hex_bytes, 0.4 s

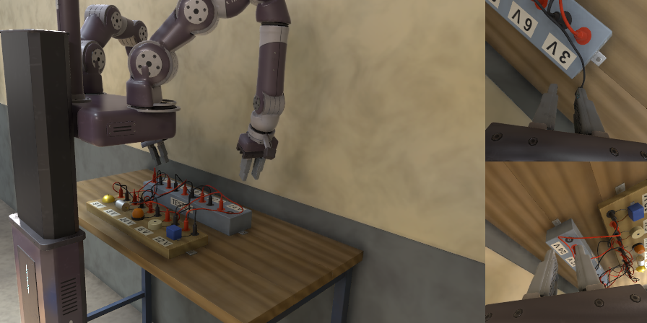R 33 311 1087, -16 93 34, -90 1 -45, 27. L -299 406 1553, 36 92 -11, -88 38 29, 27. Base. Camera 1348, 1 25 97, 100 -5 0

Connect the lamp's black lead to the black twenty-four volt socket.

800800800800800800B536DD9609538D05EB821B7C800800800
